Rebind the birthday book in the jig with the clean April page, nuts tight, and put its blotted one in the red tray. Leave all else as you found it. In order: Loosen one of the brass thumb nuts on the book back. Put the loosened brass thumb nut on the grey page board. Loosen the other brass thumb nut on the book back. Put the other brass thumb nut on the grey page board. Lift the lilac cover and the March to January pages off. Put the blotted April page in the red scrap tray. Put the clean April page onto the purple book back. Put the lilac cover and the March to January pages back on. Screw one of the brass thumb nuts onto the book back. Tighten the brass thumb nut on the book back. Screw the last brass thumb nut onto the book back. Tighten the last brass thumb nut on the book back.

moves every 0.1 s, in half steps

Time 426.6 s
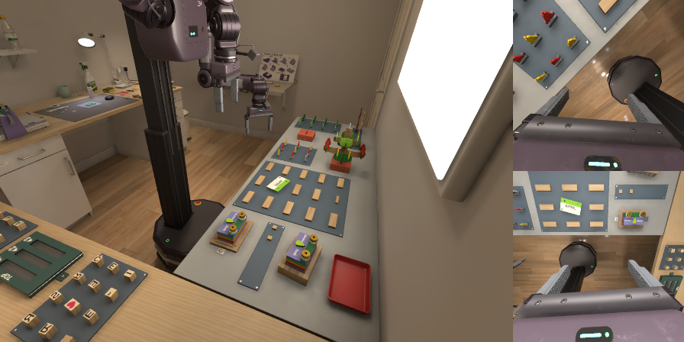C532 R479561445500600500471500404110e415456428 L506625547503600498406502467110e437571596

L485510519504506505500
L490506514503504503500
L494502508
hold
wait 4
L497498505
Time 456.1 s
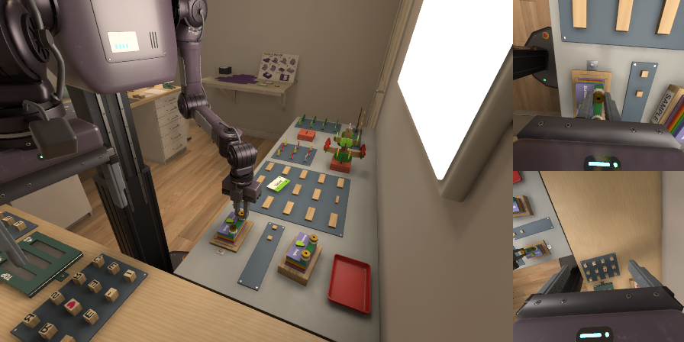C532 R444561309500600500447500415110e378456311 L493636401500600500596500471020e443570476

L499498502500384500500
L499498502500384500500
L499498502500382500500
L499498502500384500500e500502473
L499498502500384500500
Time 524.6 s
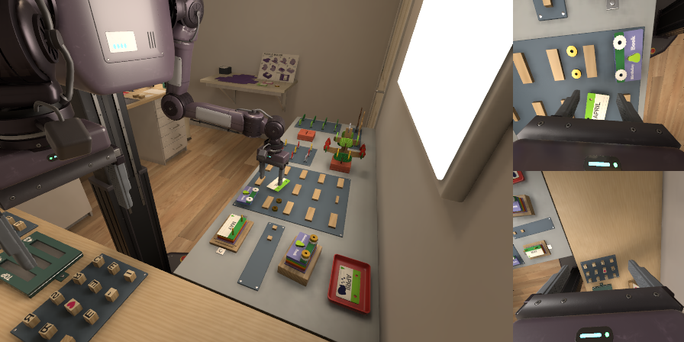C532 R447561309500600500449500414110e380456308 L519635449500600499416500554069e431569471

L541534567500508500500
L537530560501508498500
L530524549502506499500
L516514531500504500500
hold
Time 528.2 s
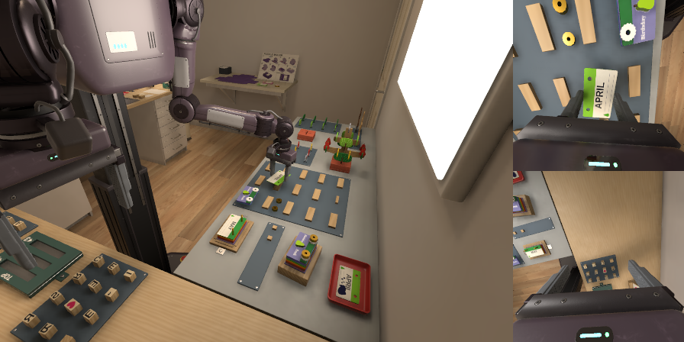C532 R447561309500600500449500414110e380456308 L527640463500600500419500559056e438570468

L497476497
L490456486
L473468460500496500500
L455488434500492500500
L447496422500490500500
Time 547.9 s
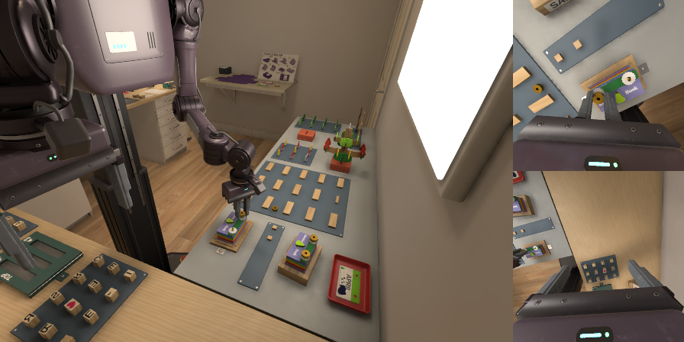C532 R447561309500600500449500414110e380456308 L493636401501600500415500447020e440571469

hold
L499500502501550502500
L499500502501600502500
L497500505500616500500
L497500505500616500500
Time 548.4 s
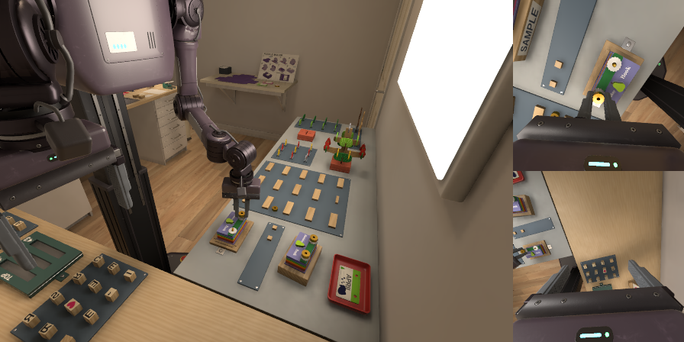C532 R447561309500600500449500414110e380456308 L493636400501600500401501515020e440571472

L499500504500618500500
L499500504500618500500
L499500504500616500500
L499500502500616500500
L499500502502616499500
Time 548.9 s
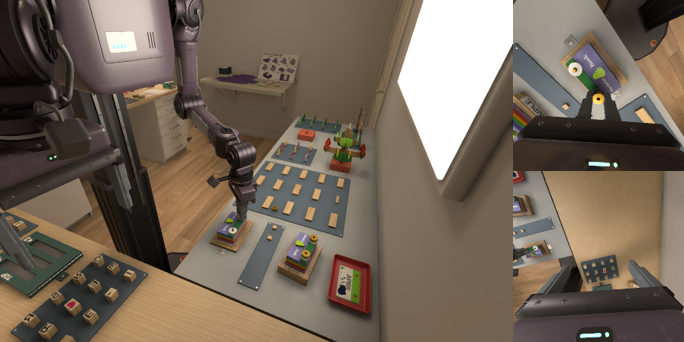C532 R447561309500600500449500414110e380456308 L492636401500600500460501592020e440570475

L499500504502616499500
L499500504500618500500
L501500504500618500500
L501500504502616499500
L501500504502616499500e528500487
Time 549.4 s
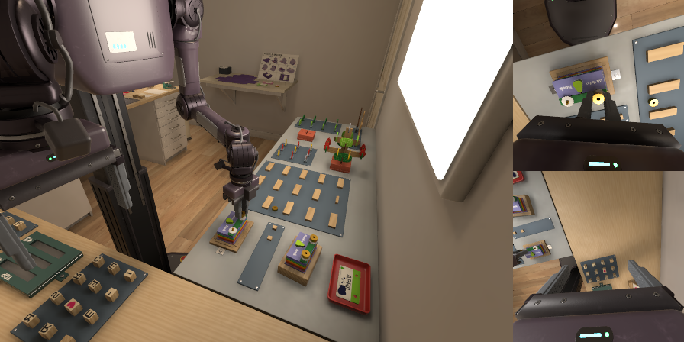C532 R447561309500600500449500414110e380456308 L492636401500600500573500568020e443570475

L501500502500616500500
L501500502500616500500
L501500502502616499500
L501500502500616500500
L501500502500618500500
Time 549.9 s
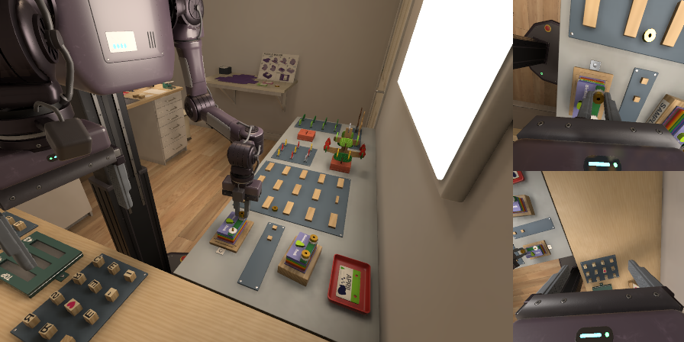C532 R447561308500600500449500414110e380456308 L493636401500600500593500464020e451570472

L499500502499618498500e541496496
L499500502500616500500e521498500
L499500502500616500500e504498499
L499500502499616498500e507498502
L499500502500618500500e506500498
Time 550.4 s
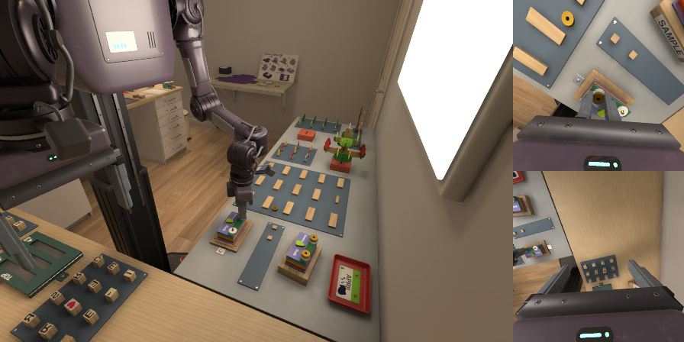C532 R447561309500600500449500414110e380456308 L493636401500600500507500400020e456570472

L499500502500616500500e501500496
L499500502500616500500e500500500
L499500502500618500500e504500499
L497500503500610500510e506500498
L497500505500568500500
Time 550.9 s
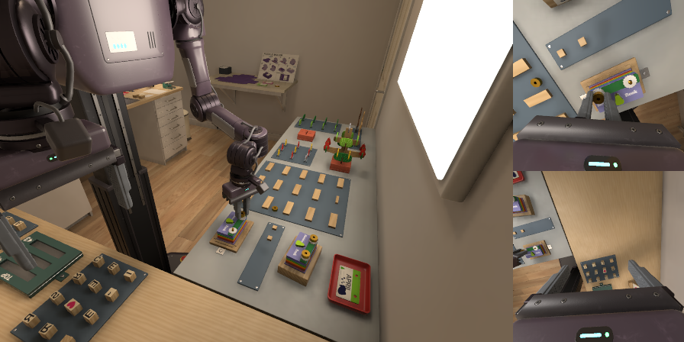C532 R447561309500600500449500414110e380456308 L493636401500600500418500443020e456570471

L499500504500524500500e502500499
hold
L499500502
hold
L501498502500490500500
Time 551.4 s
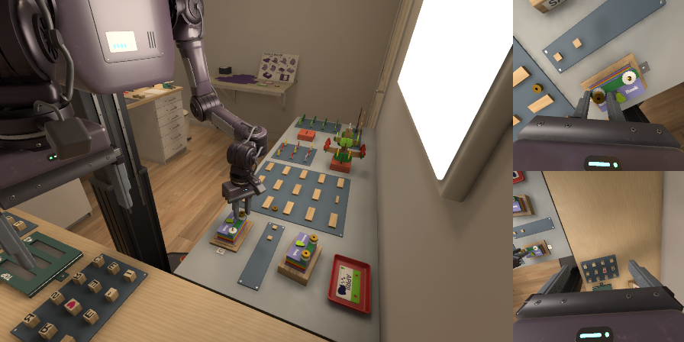C532 R447561309500600500449500414110e380456308 L493636401500600500416500446030e456570472

L501498502500450500500
L498498501500406500500
L498498501499386498500
L499500502499384498500
L499500504498384499500
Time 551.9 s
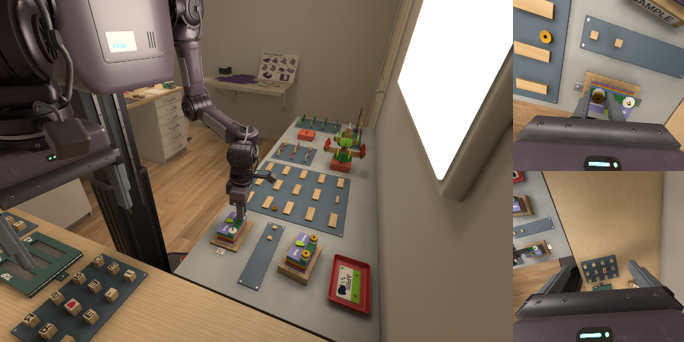C532 R447561309500600500449500414110e380456308 L493636401500600500492500400030e448570473

L499498504498384501500
L501498502500384500500
L501500502500384500500
L499500502499384498500
L499498502499382498500
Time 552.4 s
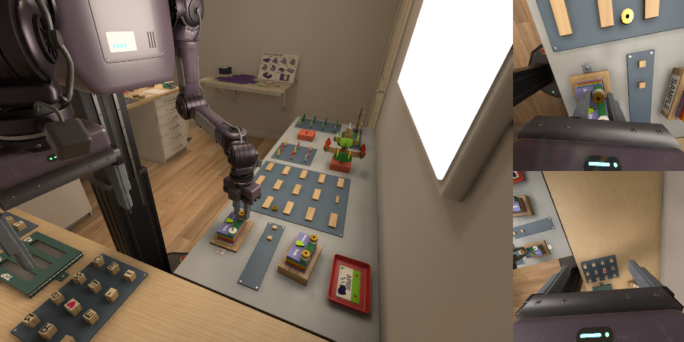C532 R447561308500600500449500414110e380456308 L493636401500600500587500450030e442570475

L499498502500382500500
L499500502500384500500
L501500502500384500500
L501500502500384500500
L499498502500384500500
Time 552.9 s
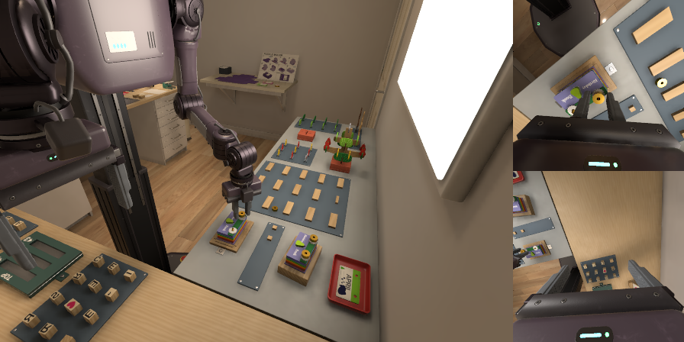C532 R447561309500600500449500414110e380456308 L493636401500600500583500556030e440570474

L499498502500384500500
L501498502500384500500
L501500502500384500500
L499500504500382500500
L499498502500384500500e502502466
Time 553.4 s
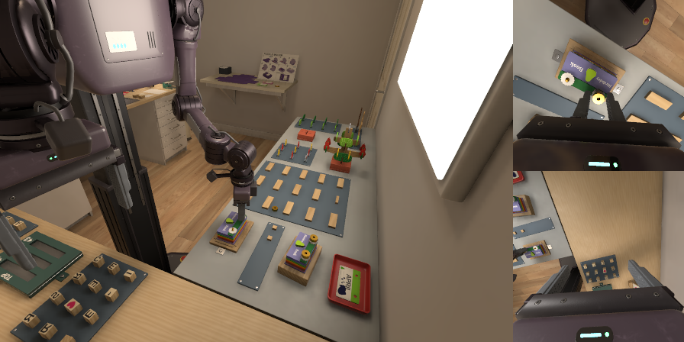C532 R447561309500600500449500414110e380456308 L493636401500600500485500599030e440570470

L501498502500384500500
L499500502500384500500
L499500502502384499500
L499498502502384499500e501498475
L501498504500384500500e501498489
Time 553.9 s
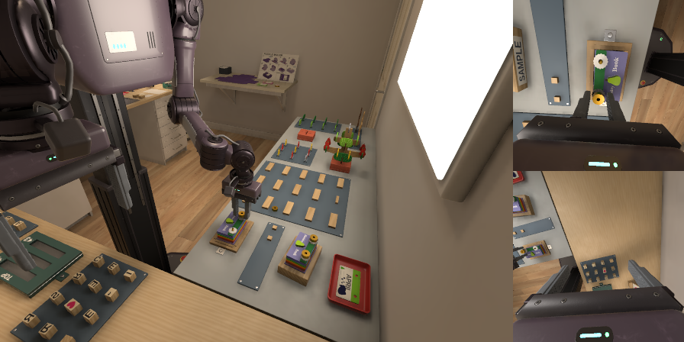C532 R447561308500600500449500414110e380456308 L493636401500600500405500530030e439570460

L502500506500384500500e501500496
L499500504500382500500e502500499
L499498502500390500483e504500501
L499498502500432500500
hold
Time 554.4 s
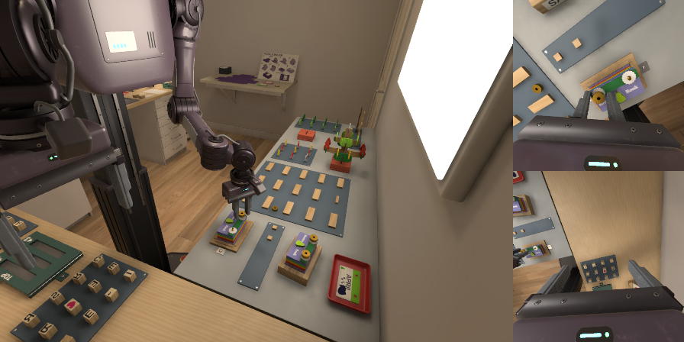C532 R447561309500600500449500414110e380456308 L493636401500600500415500447030e439570460

hold
L499500502
hold
hold
hold
L499500502500550500500
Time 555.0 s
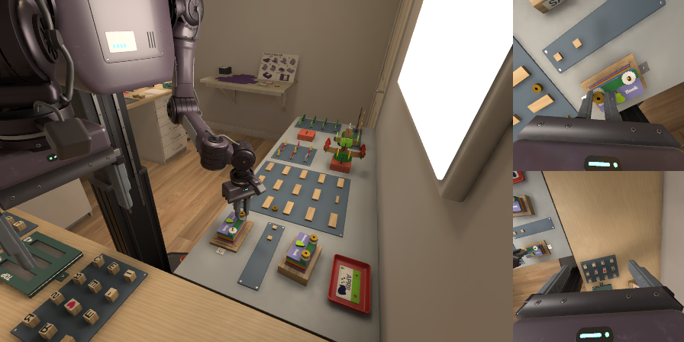C532 R447561309500600500449500414110e380456308 L493636401500600500413500451020e439570460

L501500502500600500500
L499500502500616500500
L499500502500616500500
L499500502500616500500
L499500504500618500500
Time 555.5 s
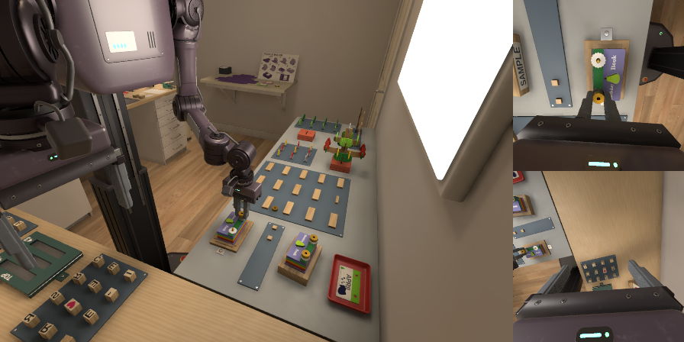C532 R447561309500600500449500414110e380456308 L493636401500600500417500556020e440570469

L499500502500618500500
L499500502500616500500
L499500502500616500500
L499500504500616500500
L499500504500616500500
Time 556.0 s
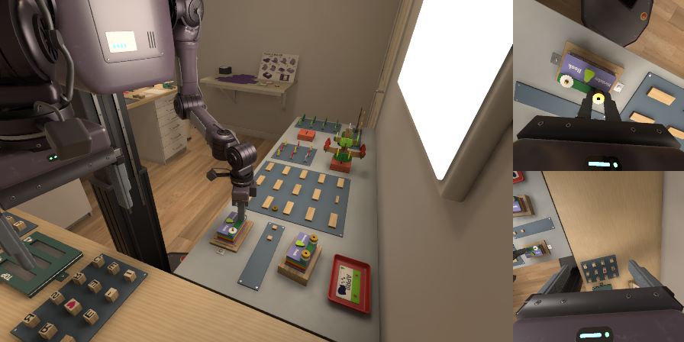C532 R447561309500600500449500414110e380456308 L493636401500600500504500600020e440570474

L499500502500618500500
L499500502500616500500
L501500502500616500500
L501500502500618500500
L501500502500618500500
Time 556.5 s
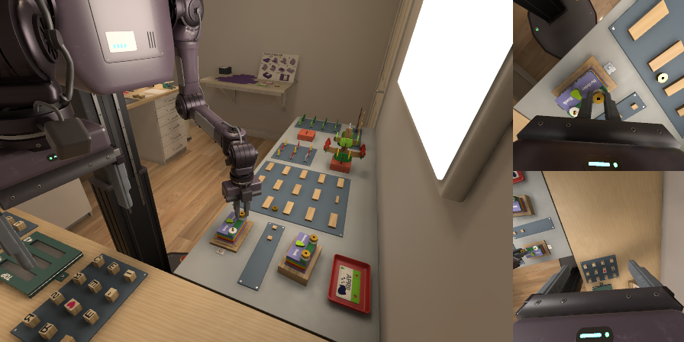C532 R447561309500600500449500414110e380456308 L493636401500600500596500529020e442570475

L499500502500616500500
L499500502500616500500
L499500502500616500500e534502488
L501500502500616500500
L501500502500616500500
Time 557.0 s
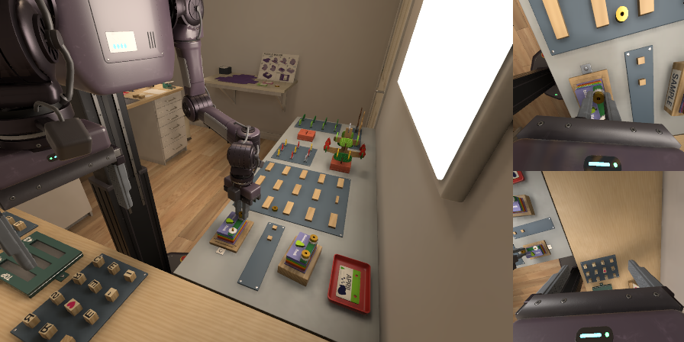C532 R447561309500600500449500414110e380456308 L493636401500600500568500427020e448571472

L499500502499618498500
L499500502500616500500e545496497
L499500504500616500500e524498495
L499500502500616500500e508500500
L499500502500616500500e506498498
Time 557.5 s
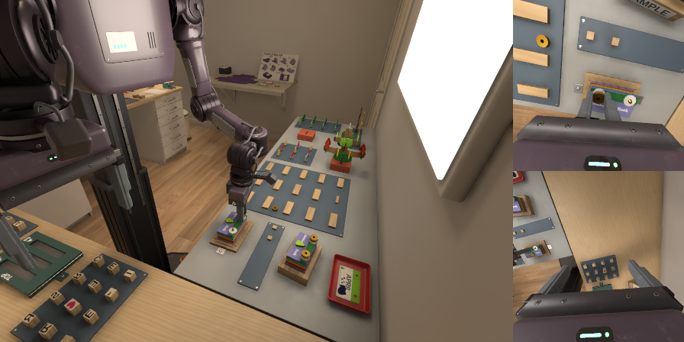C532 R447561308500600500449500414110e380456308 L493636401500600500464500407020e456570471

L499500502500618500500e506498498
L499500502500610500510e501500498
L499500502500568500500
hold
L499500504500504500500
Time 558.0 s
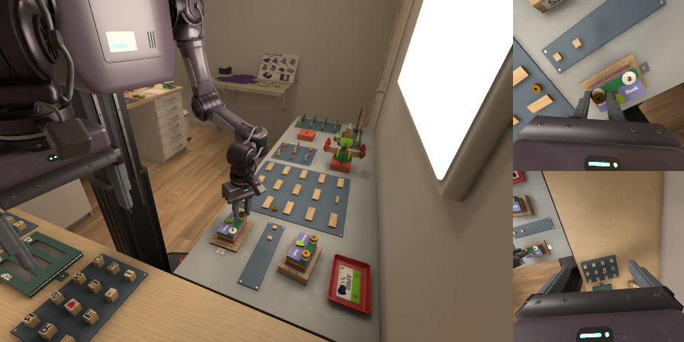C532 R447561309500600500449500414110e380456308 L493636401500600500415500447030e457570472

L501498502500492500500
L501498502500450500500e474504497
L499498502499404498500
L497498503499386498500
L499498502500384500500
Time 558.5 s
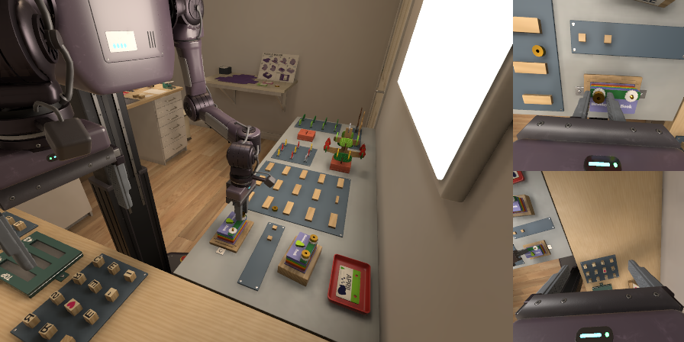C532 R447561309500600500449500414110e380456308 L493636401500600500470500405030e450570473

L501500502498382501500
L501500502499384498500
L501498502499384498500
L499498502500384500500
L499498502500384500500
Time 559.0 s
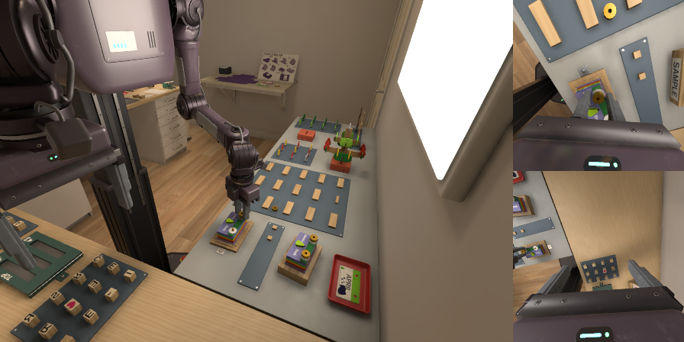C532 R447561309500600500449500414110e380456308 L493636401500600500573500432030e443570474

L499500502500384500500
L499500502499384498500
L499500502499384498500
L501498504500384500500
L501498502500384500500
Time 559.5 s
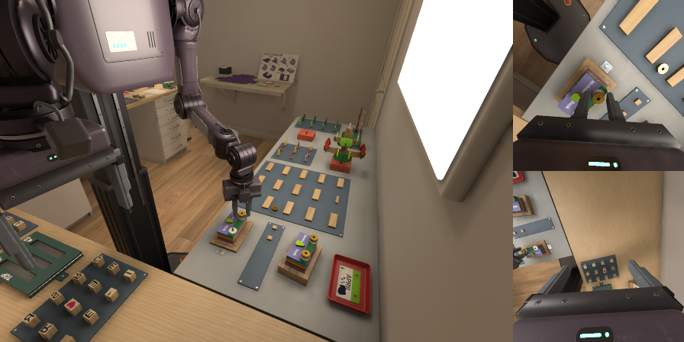C532 R447561309500600500449500414110e380456308 L493636401500600500593500537030e440570474

L501500502500384500500
L499500502500384500500
L499498502500382500500
L499498502500384500500
L501500502500384500500
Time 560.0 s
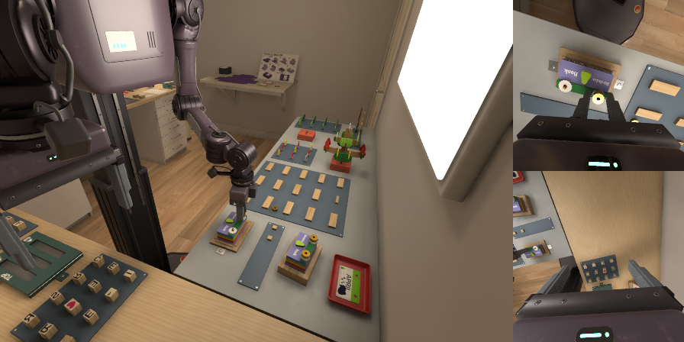C532 R447561309500600500449500414110e380456308 L493636401500600500508500600030e440570471

L501500502499384498500
L499498502500384500500e500500460
L499498502500384500500
L499500502500384500500
L499500504500384500500e498498473
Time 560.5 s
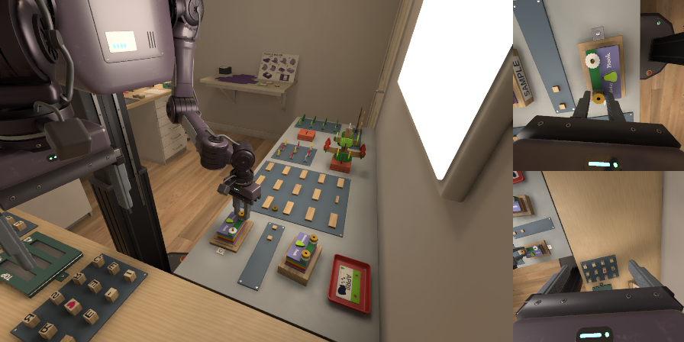C532 R447561308500600500449500414110e380456308 L493636401500600499413500550030e438570460

L499498504500384500500e506500492
L501498504500384500500e507500496
L499500502500384500500e503500497
L499500502500390500483e504500501
L499500502500432500500
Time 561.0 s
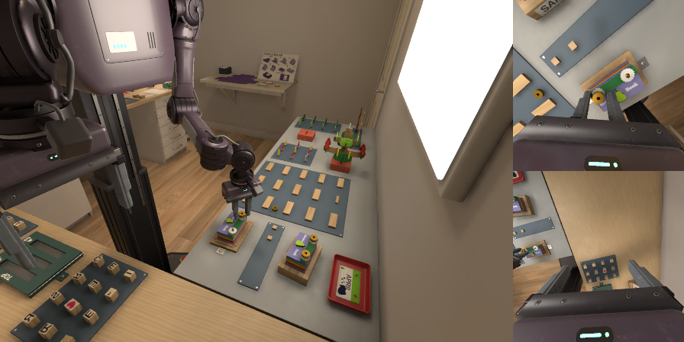C532 R447561309500600500449500414110e380456308 L493636401500600500413500450030e438570460

L501498502500478500500
hold
L499500502500500500500
hold
hold
hold
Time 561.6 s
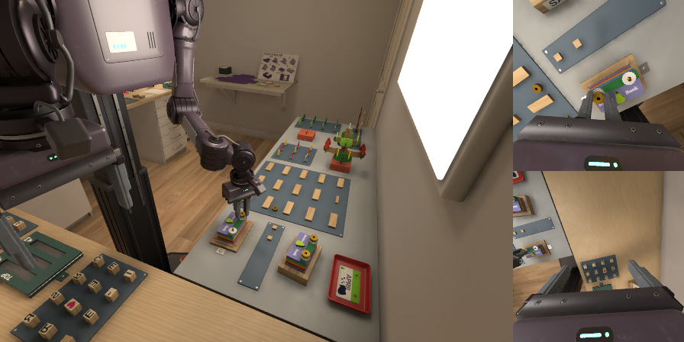C532 R447561309500600500449500414110e380456308 L493636401500600500415500447020e439570459

L499500502500550500500
L499500502500600500500
L499500504500616500500
L499500504500618500500
L499500504500618500500
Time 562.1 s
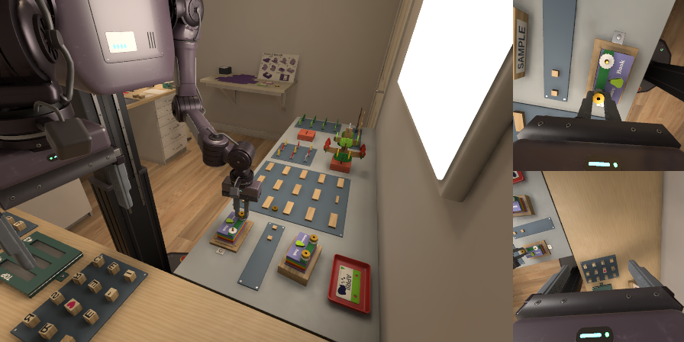C532 R447561309500600500449500414110e380456308 L493636401500600500407500536020e440571467

L499500502500618500500
L499500502500618500500
L499500504500618500500
L499500504500616500500
L499500502500616500500
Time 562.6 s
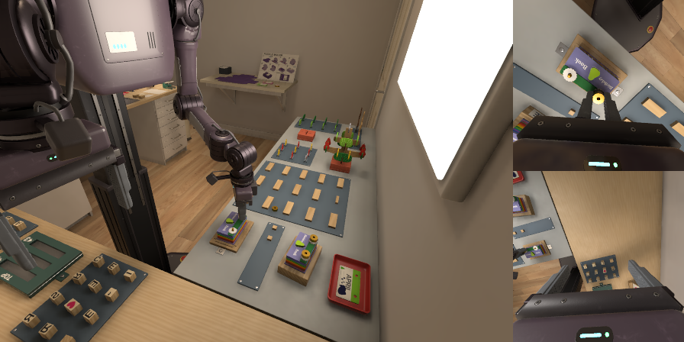C532 R447561308500600500449500414110e380456308 L493636401500600500492500600020e440570473

L499500502500618500500
L499500502500618500500
L501500502500616500500
L501500502500616500500
L501500502500616500500
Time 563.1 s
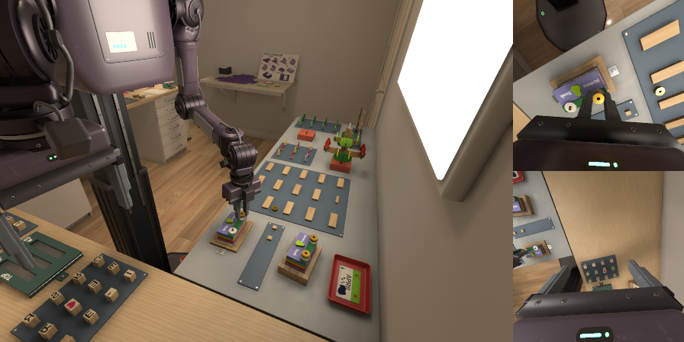C532 R447561309500600500449500414110e380456308 L493636401500600500587500550020e441570475

L501500502500616500500
L499500502500616500500
L499500502499616498500e531500493
L499500502499616498500
L501500504500618500500
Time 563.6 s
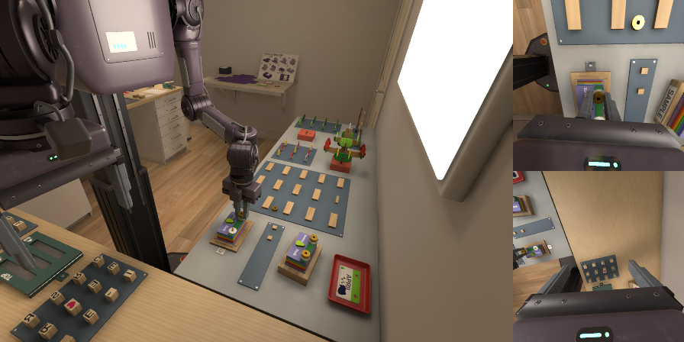C532 R447561309500600500449500414110e380456308 L493636401500600500583500444020e447571473

L499500502500618500500
L499500502500616500500
L499500502500616500500e544494495
L499500502500616500500e527496498
L499500502500616500500e515498500
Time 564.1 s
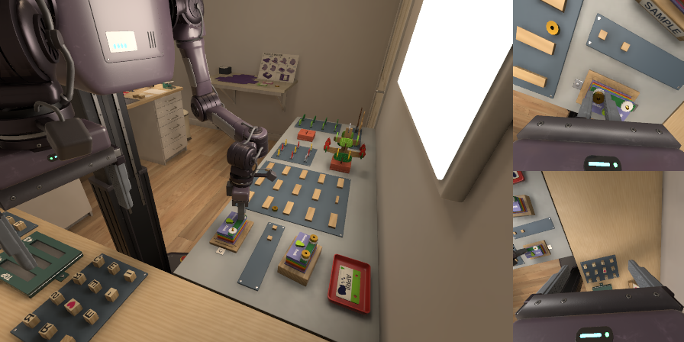C532 R447561309500600500449500414110e380456308 L493636401500600500485500401020e456570472

L499500502500616500500e508500500
L499500504500616500500e502500499
L499500504500610500510e504500499
L499500502500568500500
L499500502500524500500
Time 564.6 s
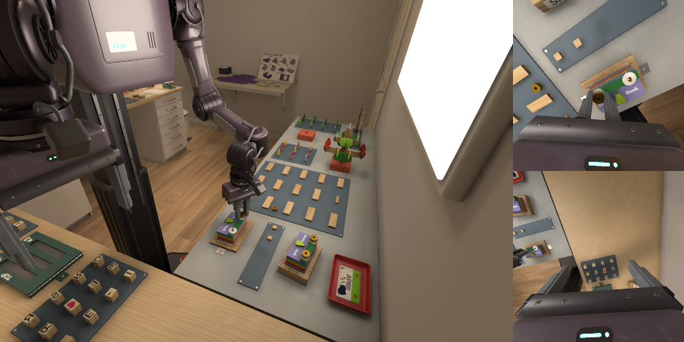C532 R447561309500600500449500414110e380456308 L493636401500600500415500447020e458569472

hold
hold
hold
L501498502500490500500
L501498502500450500500
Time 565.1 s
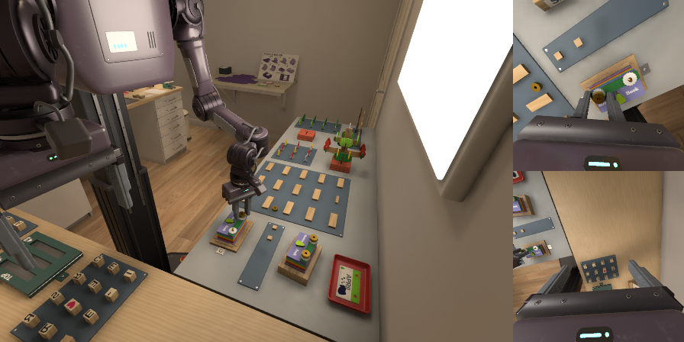C532 R447561309500600500449500414110e380456308 L493637401500600500420500440030e458569472

L499498502499406498500
L499498502499386498500
L499498502498384501500
L501500504498382501500
L501500502499384498500
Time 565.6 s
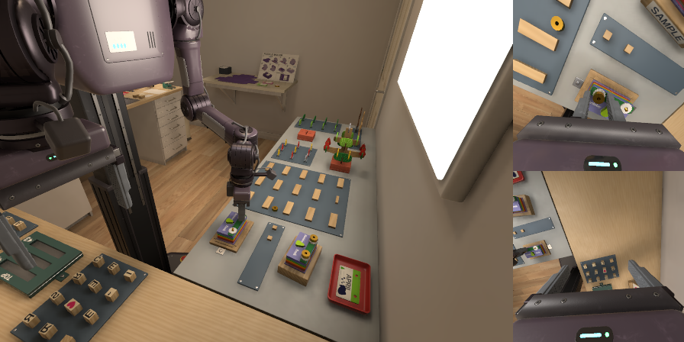C532 R447561309500600500449500414110e380456308 L493637401500600500515500401030e447570473

L501498502499384498500
L499498502500384500500
L499498502500384500500
L499500502500384500500
L499500502500384500500
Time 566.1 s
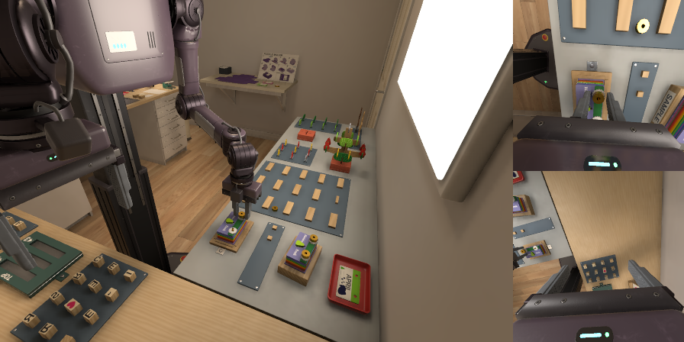C532 R447561309500600500449500414110e380456308 L493636401500600500592500460030e442570475

L501500502500384500500
L501500502499384498500
L499498502499382498500
L499498502500384500500
L499498502500384500500
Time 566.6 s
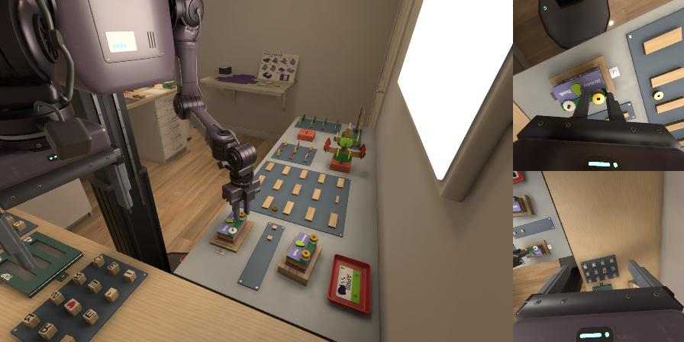C532 R447561309500600500449500414110e380456308 L493637401500600500568500573030e440570474

L501500502500384500500
L501500502500384500500
L499500504500384500500e501502468
L499498502500382500500
L501498502500382500500
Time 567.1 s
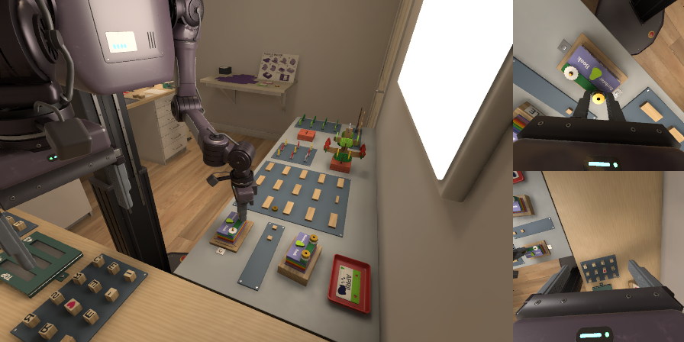C532 R447561309500600500449500414110e380456308 L493637401500600500474500597030e440571467

L501498504500384500500
L499500504500384500500
L499500502500384500500e496496468
L499500502500384500500e502498485
L499498504502384499500e504500493
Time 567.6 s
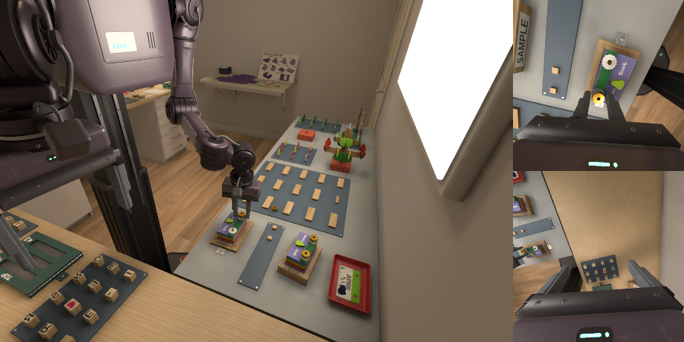C532 R447561308500600500449500414110e380456308 L493637401500600500402500518030e438570459

L499498502500384500500e503498497
L501500502500392500483e502500501
L499500504500434500500
L499498502500476500500
hold
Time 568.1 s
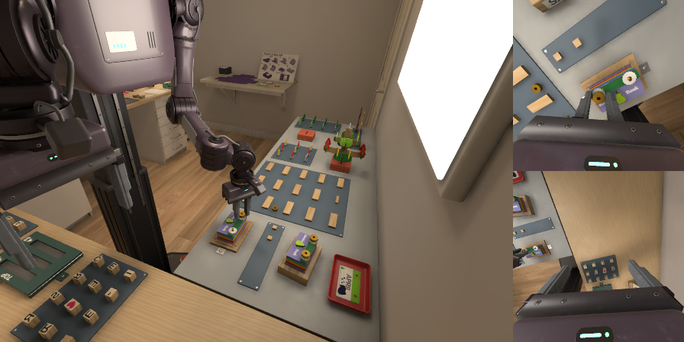C532 R447561309500600500449500414110e380456308 L493636401500600500416500446020e438570459

hold
hold
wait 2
L501500502500546500500
L501500502500594500500
R499498504 L499500504500610500500
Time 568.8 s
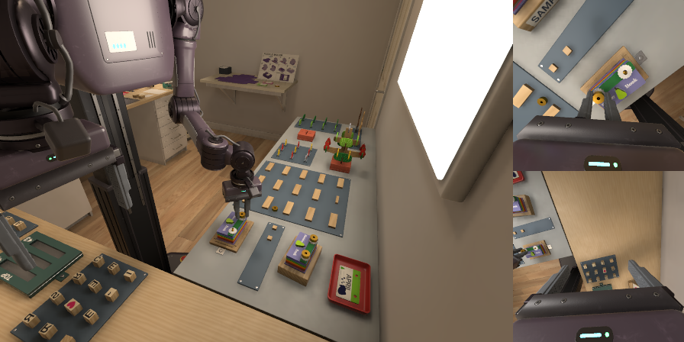C532 R447561308500600500449500414110e380456308 L493636401500600500402500479020e439570463

L499500504500608500500
L499500504500608500500
L499500502500610500500
L499500502500608500500
L499500502500608500500
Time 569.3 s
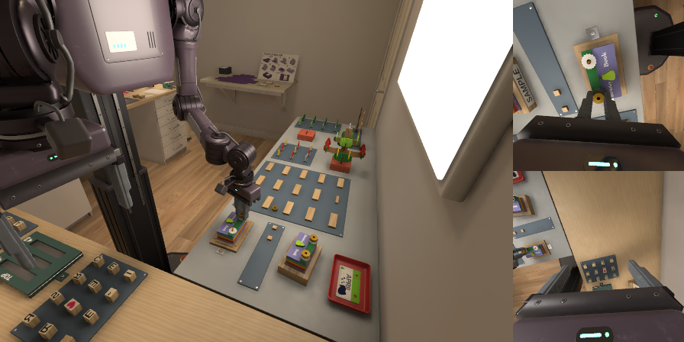C532 R447561309500600500449500414110e380456308 L493637401500600500433500574020e440570471

L499500504500608500500
L499500504500608500500
L499500504500608500500
L499500502500608500500
L499500502500608500500
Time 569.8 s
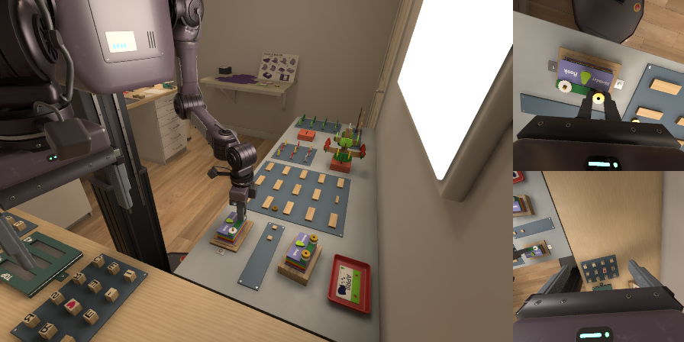C532 R447561309500600500449500414110e380456308 L493637401500600500530500595020e440570474

L499500502500608500500
L499500502500608500500
L499500502500610500500
L499500502500610500500
L499500502500608500500
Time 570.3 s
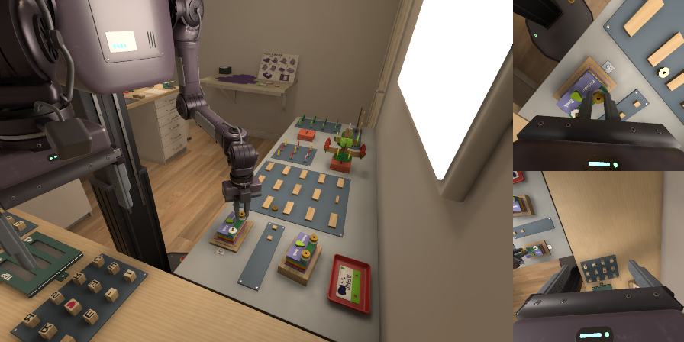C532 R447561309500600500449500414110e380456308 L493637401500600500598500522020e443570475

L499500502500608500500
L499500504500608500500
L501500504500608500500e536500489
L501500502500608500500
L501500502500608500500
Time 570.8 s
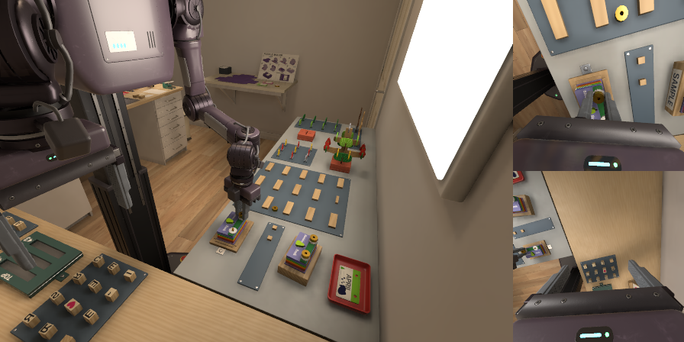C532 R447561309500600500449500414110e380456308 L493637401500600500568500427020e450570473

L499500502499608498500
L499500502500608500500e543496497
L499500502500608500500e524498495
L499500502500608500500e510500497
L499500502500604500500e504500499
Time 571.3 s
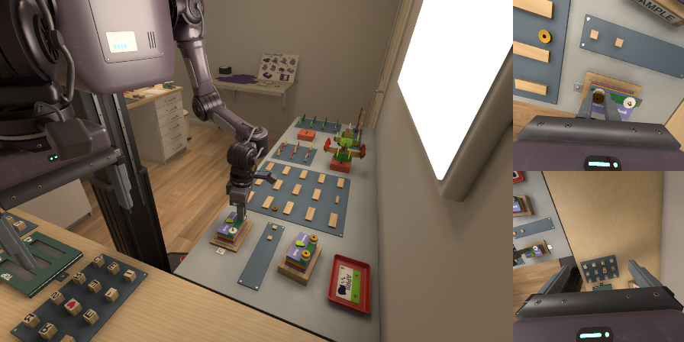C532 R447561309500600500449500414110e380456308 L493637401500600500471500404020e457570472

L499500502500582500500e502500499
L499500502500558500500e506500498
L499500502500546500500e506500498
L499500502500544500500e501500498
L499500502500544500500e502500499
